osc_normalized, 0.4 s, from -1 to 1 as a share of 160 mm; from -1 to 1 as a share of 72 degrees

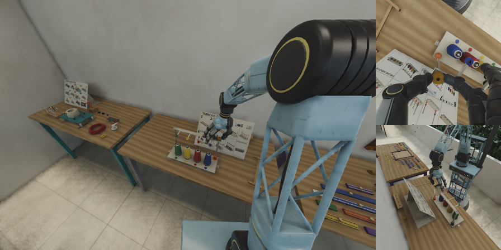R 624 15 234, 0 0 -100, -13 99 0, 20, tips 0 -23 175, 30 96 175, 0 20 178, -30 97 175. Base. Camera 26 206 827, 77 3 -64, 3 -100 0

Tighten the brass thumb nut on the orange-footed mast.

[0.005, 0.001, 0.000, 0.003, -0.002, -0.519, 0.93, 0.000, 0.000, 0.000, 0.000, 0.000, 0.000, 0.000, 0.000, 0.000, 0.000, -0.018, 0.008, 0.000, 0.000, 0.000]
